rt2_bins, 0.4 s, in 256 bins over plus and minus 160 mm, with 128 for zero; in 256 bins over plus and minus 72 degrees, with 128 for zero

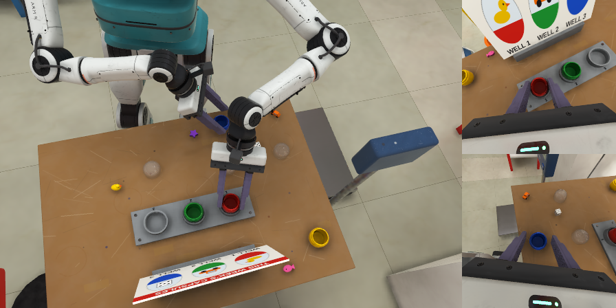R 319 238 45, 2 59 -81, 100 -3 0, 67. L 567 279 44, 55 -2 -83, -3 -100 0, 47. Base. Camera 835 212 925, -42 6 -91, -5 99 9

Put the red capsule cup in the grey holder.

0 128 129 121 128 128 128 121 128 127 126 128 128 128 167 128 128 128
